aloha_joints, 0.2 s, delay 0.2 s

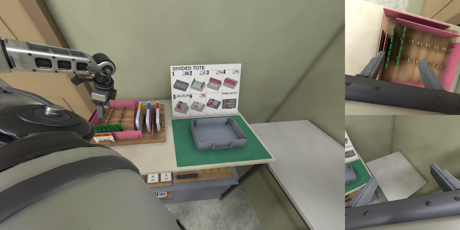R joints 19 110 36 117 -77 76 9, 376 -330 560, 87 4 -50, 27 -88 39, 110. L joints 47 115 -65 116 -95 86 143, 193 557 163, -26 25 -93, 68 73 0, 71. Torso joints 446. Base. Head 42 43. Camera 102 55 502, 55 49 -68, 67 -75 0
[0.824, 2.000, -1.141, 2.016, -1.651, 1.498, 2.495, 0.65, 0.332, 1.923, 0.631, 2.036, -1.349, 1.323, 0.161, 1.00, 0.446, 0.000, 0.000, 0.000, 0.729, 0.749]

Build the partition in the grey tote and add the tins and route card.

[0.758, 1.918, -1.270, 1.976, -1.734, 1.336, 2.558, 0.19, 0.332, 1.923, 0.631, 2.036, -1.349, 1.323, 0.160, 1.00, 0.446, 0.000, 0.000, 0.000, 0.726, 0.749]
